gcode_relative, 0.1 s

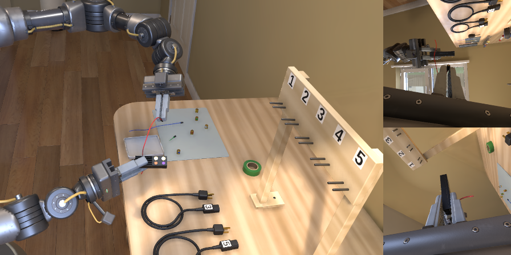R 647 243 208, 50 85 17, -12 26 -96, 14. L 622 377 269, 40 -80 -45, 91 32 25, 5. Camera 999 -360 851, -29 75 -59, 89 44 12

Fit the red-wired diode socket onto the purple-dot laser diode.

T1 G91 G1 X0.0 Y0.0 Z0.0 A0.0 B0.0 C0.0 S0.1
T2 G91 G1 X7.6 Y-11.6 Z-1.7 A-3.6 B0.8 C1.1 S0.1
